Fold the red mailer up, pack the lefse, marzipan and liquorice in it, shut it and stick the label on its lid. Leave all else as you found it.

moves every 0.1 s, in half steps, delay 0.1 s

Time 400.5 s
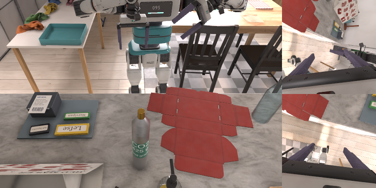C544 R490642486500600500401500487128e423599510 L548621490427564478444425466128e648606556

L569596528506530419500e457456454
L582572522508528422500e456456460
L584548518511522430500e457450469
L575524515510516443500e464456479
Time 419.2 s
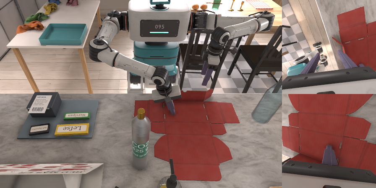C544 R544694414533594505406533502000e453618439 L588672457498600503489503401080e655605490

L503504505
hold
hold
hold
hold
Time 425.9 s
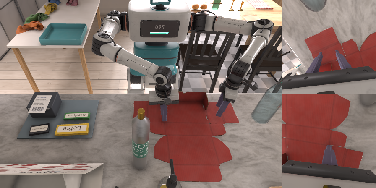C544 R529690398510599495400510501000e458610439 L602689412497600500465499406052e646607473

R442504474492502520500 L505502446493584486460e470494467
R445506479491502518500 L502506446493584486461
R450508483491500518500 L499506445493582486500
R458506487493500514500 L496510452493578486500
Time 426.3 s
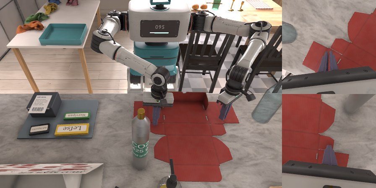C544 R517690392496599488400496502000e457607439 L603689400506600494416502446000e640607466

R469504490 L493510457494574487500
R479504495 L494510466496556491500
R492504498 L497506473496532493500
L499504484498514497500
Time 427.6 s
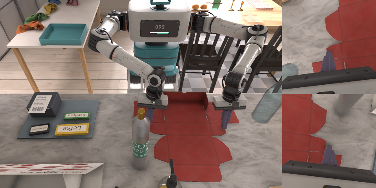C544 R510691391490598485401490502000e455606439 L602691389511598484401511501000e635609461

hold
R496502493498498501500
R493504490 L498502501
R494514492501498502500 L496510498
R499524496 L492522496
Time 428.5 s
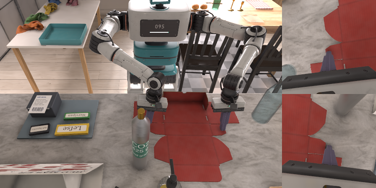C544 R509694389488598483401488501000e456609439 L601694389511598484401511501000e634610460

R526504499
R519496499
R516484499
R519472499
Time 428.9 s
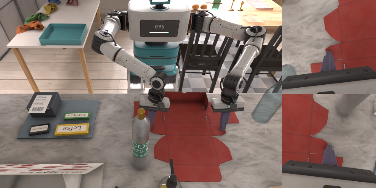C544 R511694389487598484401487501000e459609439 L601694389511598484401512501000e634610460

R528466498501498494500
R535462498501498490500
R545460499500500486500
R555464499501500480500
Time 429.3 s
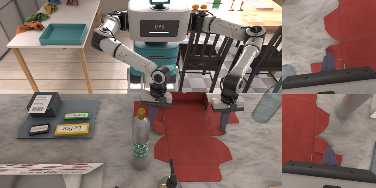C544 R514685389490598484401490501000e459606439 L601694389511598484401512501000e634610460

R565476497500498476500e503490501
R571490498501498473500
R566502494500500476500
R562512495500502476500
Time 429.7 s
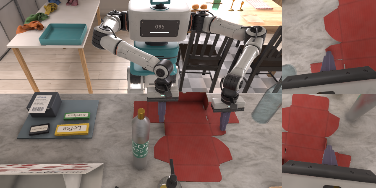C544 R527680390507599484400507500000e460604439 L601694389511598484401511501000e634610460

R557524495501500480500
R548536496500500486500
R538544496499500491500
R527548497501500497500
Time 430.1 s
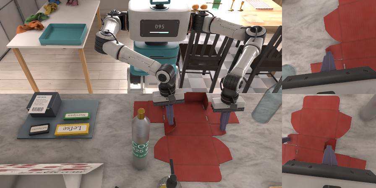C544 R538685390519597484402520500000e461609438 L601694389511598484401511501000e634610460

R514544495
R507538496
R502530496
R502524496
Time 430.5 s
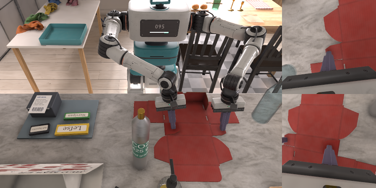C544 R541692390520597484402520500000e465614438 L601694389511598484401512501000e634610460

R499526496
hold
hold
L506510498
L517490496e511488512
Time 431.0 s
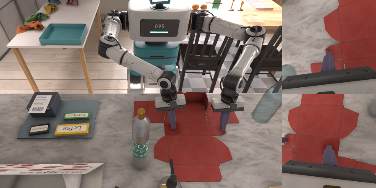C544 R541692390520597484402521500000e465614438 L601694389511598484401511501000e634610460

L534488497e516488516
L541496496e520496518
L529512497
L511518495
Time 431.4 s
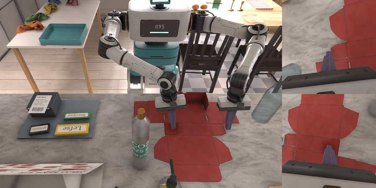C544 R541693390520597484402521500000e464614438 L608692389510598484401511501000e637609462

L499518496500500500500
L493514497
L486510497
L477508498
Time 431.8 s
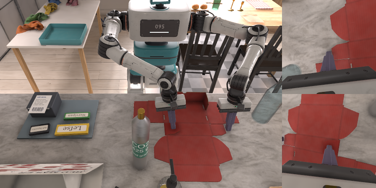C544 R541693390520597484402521500000e465614438 L608694389511598484401511501000e637610462

L477502498
L483494497501500504500
L482484498
L479474497
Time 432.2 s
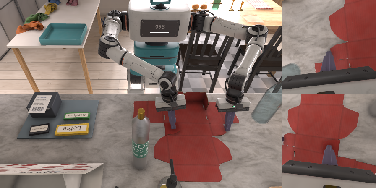C544 R541693390520597485402520500000e465614438 L607693389512598484401512500000e636610462

L472466497
L462462497501502509500
L452462496501502516500
L443468498500502522500
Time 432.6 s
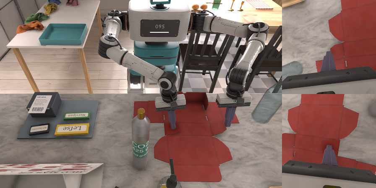C544 R541693389520597484402520500000e465614438 L603685389510598484400510500000e636607462

L434478499502500525500
L428492498502500528500
L436502495501500526500
L440510497500500524500e498508497
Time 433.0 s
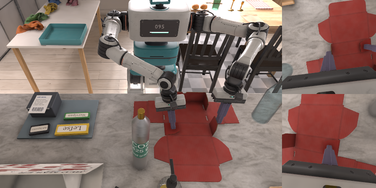C544 R541693389520597484402521500000e464614438 L590680389493598484400493500000e636606462

L446524498501500519500
L453536498501500516500
L464544497
L476548497
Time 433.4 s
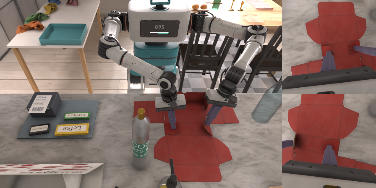C544 R541693389520597484402521500000e464614438 L579685389480597484402480500000e635609461

L486546497
L495540496
L499530496
L502524496
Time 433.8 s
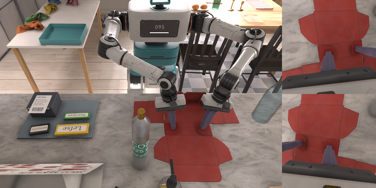C544 R541692389520597484402521500000e464614438 L576692389479597484402479500000e633613459

L502526496
R501524497 L503524498
R496516498 L511512498
R489504498 L519498499
R478486500 L532474500
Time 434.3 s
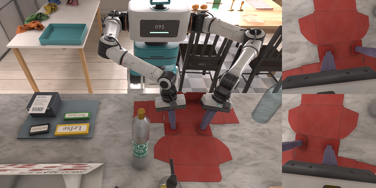C544 R541692389521597484402521500000e464614438 L576692389479596484402479500000e633613459

R471466503499500503500 L536450503503502498500
R472452505498500508500 L532436505513502491500
R473450503496500515540 L528436503523502484540
R477452501495500518540 L524436503528504484540
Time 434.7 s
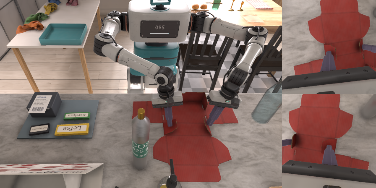C544 R536686390518597484402518500000e460610438 L583683390482598489402482500000e635610461

R479452502497500517540 L516436509529504483540
R484454498497500514540 L509444520528502484540e442464471
R488462493497502514529 L504456531524502486540e458474480
R494482487498502511500 L503468529517502489500e475486488
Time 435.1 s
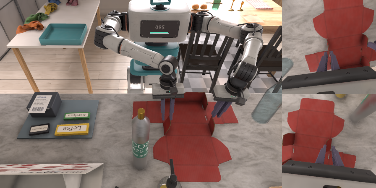C544 R531676390506598481400506500034e462602440 L587670392493599510400493500023e623603453

R500502486498500508500 L500482522513502491500e478490493
R498508489 L499490510
L499498503
L501502502
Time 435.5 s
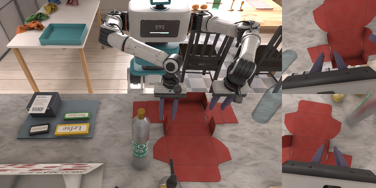C544 R530674387500598480400500501042e467601440 L587664397500598520400500501042e618600452

hold
hold
hold
hold
L499502498
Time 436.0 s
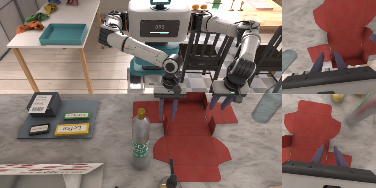C544 R530674387500598479400500501042e467601440 L587665397500598520400500501042e618600452

hold
hold
hold
R500522500
R497542499
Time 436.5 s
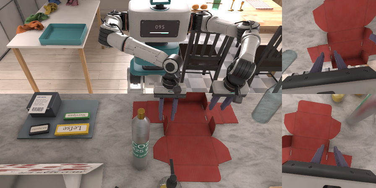C544 R530674387500598479400500501042e466601440 L587665397500598520400500501042e618600452

R496550498 L500502500
R496544498500498500460
R497526499498498501460
R497508499500500500460
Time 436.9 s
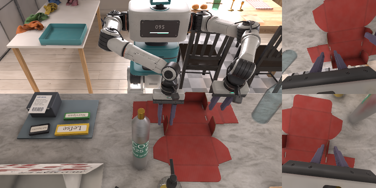C544 R530683387500598479400500500042e466605439 L587665397500598520400500501042e618600452

R500500500500500500467
hold
R500500500500500500500
R500500500497500499500
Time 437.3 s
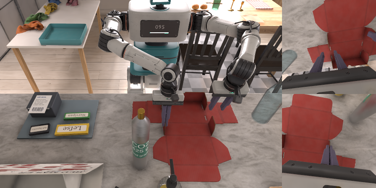C544 R529684387499598479400499500002e466606439 L587665397500598520400500501042e618600452

R499498503490500499500
R500494507479500502500
R499492513467500501500e480458509
R498490518455500501500e482452512
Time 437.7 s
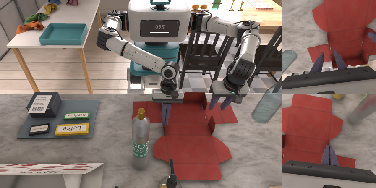C544 R529683388499596471400499500002e464603439 L587665397500598520400500501042e618600452

R500492524450500500500e498460511
R501494526448500501500
R499498527450500500500
R501500526452500501500 L500502500
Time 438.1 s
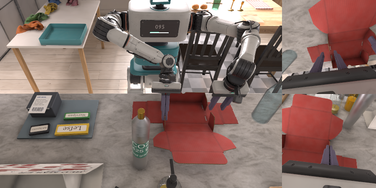C544 R529681393499578438400500501002e463594442 L587665397500598520400500501042e618600452

R502504521462500501500 L499516498
R503504515474500501500 L499532498
R500506507487498502500 L497552499
L496562501
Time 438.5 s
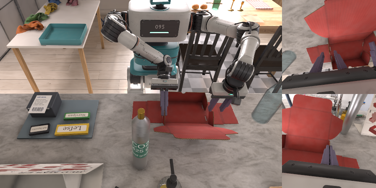C544 R529680397499556417400500501002e472596442 L586668397500598520400500501042e618602451

R500506500501500502500 L497554499
L497536499500498500460
L497516499500498500460
L499504498500500500460
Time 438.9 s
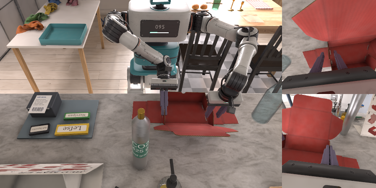C544 R529680398500554416400500500002e473596442 L586679397500598521400500500042e619607450

hold
hold
L500500500500500500475
hold
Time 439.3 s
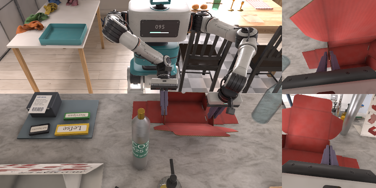C544 R529680398500554416400500500002e473596442 L586680397500598521400500500003e619607450

hold
R500506500501500502528
hold
hold
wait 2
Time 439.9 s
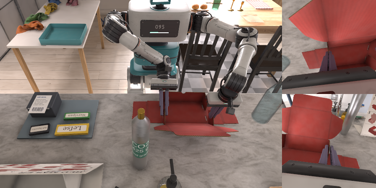C544 R529681398500555416400500500021e473596442 L586680397500598521400500500002e619607450

hold
R500496500
R497486507
R494474516 L500502500497500499500
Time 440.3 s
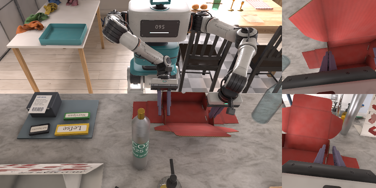C544 R529680398500554416400499500030e473596442 L586680397500598521400500500002e618607450

R491460526 L501502504488500501500
R484450530503500501500 L501502509478500500500
R471454529513502501500 L501504516466500499500
R457466526526502502500 L502506521457500500500
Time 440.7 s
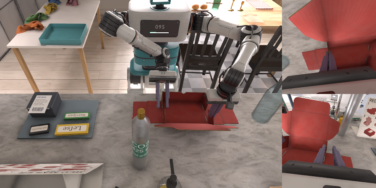C544 R526671404500556417400499500030e469590444 L586680398500599510400500500002e624606453

R446482520534502504500 L502510525450502500500
R438494515539502505470 L500512529447502500500e574496573
R434502513544504504500 L499514527450502500500
R433504511544504504500 L498516526454502500500
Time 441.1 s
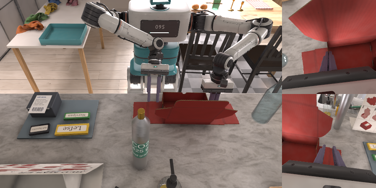C544 R514667408496576435400496501030e452583448 L586682404500596471400500500002e642604469

R435514510544502504500 L496514519461502500500
R438526513544502504500 L497512514469500501500
R446540512544502504500 L498512508481500501500
R451550509542502505500 L499514503
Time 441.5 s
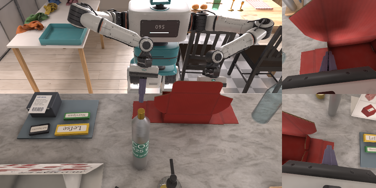C544 R500671411493593464400493501000e436585451 L586684408500584446400500500002e650608478

R458558509542502505500 L500516500500500500500
R464562507541502504500 L500520500
R467560505531502503500
R470552506519502504500
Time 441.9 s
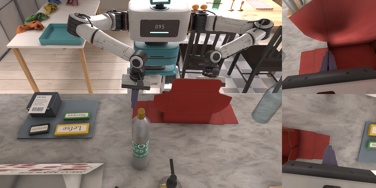C544 R491684413490599494400490500000e433594448 L586684408500582443400500500002e650610479

R476540504
R484528501
R493514500500500500500
R499504498
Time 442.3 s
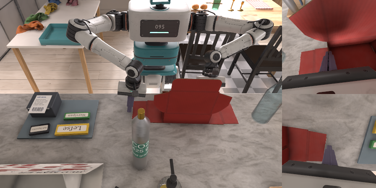C544 R486692414489599500401489500000e432600447 L586684408500582443400500500002e650610479

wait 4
R499502496
R501502494
hold
hold
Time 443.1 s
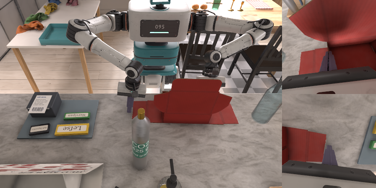C544 R486692413489599500401489500000e431600447 L586684408500582443400500500002e650610479

hold
R501512502e500500500
R502524506502502499500e503502498
R505522504e505504497
R512514499e508506494
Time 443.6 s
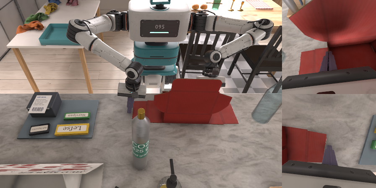C544 R486694414489599500401489501000e432601447 L586684408500582443400500500002e650610479

R518508498
R525508498
R522500497
R516492499
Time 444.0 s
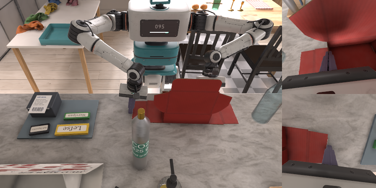C544 R488695414488599500401488502000e434601446 L586684408500582443400500500002e650610479

R516480499
R518470498
R525466498
R529464497 L500520500
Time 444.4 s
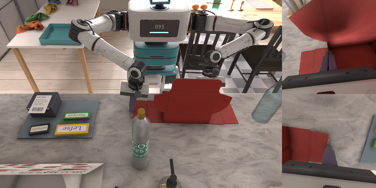C544 R489691414488599501401488501000e435599446 L586684408500582443400500500002e650610479

R535466498
R537472497498500489500
R525488498498500461500
R513506498499498431500 L498520501503502501500
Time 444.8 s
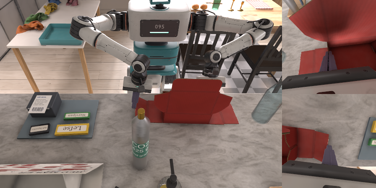C544 R493684414489599500401489502000e436596446 L586684408500582443400500499002e650610479

R519518499500498425500
R538522499500500435500e422566545
R555528499499500448500e455554530
R547534498500500461500
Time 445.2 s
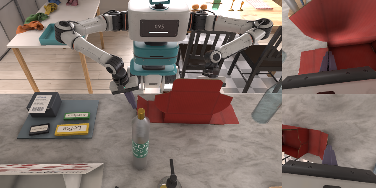C544 R496685414537593499407537501000e413608458 L586684408501582443400500499002e650610479

R529520497500500478500
R521506495 L498520501
R522486497499500503500 L497516499
R522470497500500507500 L496512498507502500500
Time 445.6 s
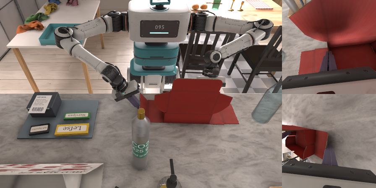C544 R504689414553585499415553501000e410615459 L586684408500582443400500499002e650610479

R532456498501500512500 L494508499
R539454498500500514500 L493506500510504501500
R547458498501500516500 L491504501
R549466498502500513540
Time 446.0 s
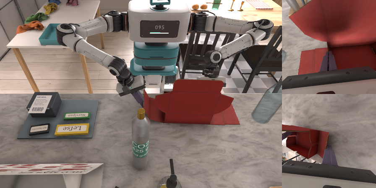C544 R508681414544590499410544501000e416608455 L587684407502583445400500497002e650609478

R529482497501500509540
R511494498499500503540
R502500499500500500540
R500502500500500500533
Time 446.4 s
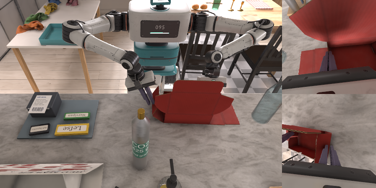C544 R514676414537593500407537501021e424603451 L586684407501584446400500498002e650609478

L494506502
hold
hold
R524496500493504507500
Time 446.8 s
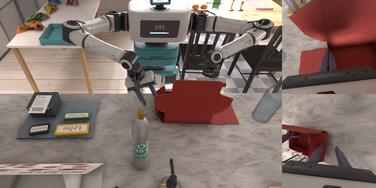C544 R514676414538593500407538501054e424603451 L586684407501584446400500498002e650609478

R548492504485506517500e559454480
R559496506482506517500e572450478
R559502506483506514500
R552508506482506510500
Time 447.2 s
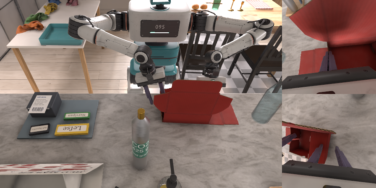C544 R525675415529595489405530502054e434596448 L585684407500584446400500500002e649609478

R545510506483506507500
R538510506483504504500
R527512504486504505500
R516516502493502514500
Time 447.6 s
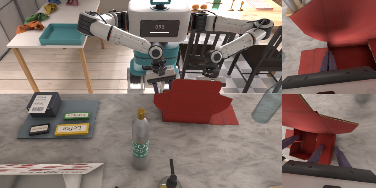C544 R534676416524594476403526502054e446591445 L585684407500584446400500499002e649609478

R510520501498500526500
R504524499500500529500
R502526499500500529500
R497528499502500528500
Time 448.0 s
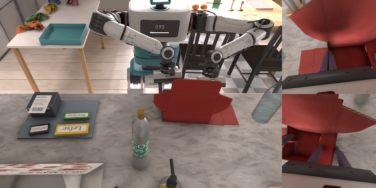C544 R536680416508596474400509502054e459589444 L585684407500584446400500499002e649609478

R494526499501500523500
R487526499501500519500
R480524499501500516500
R476522500499500513500
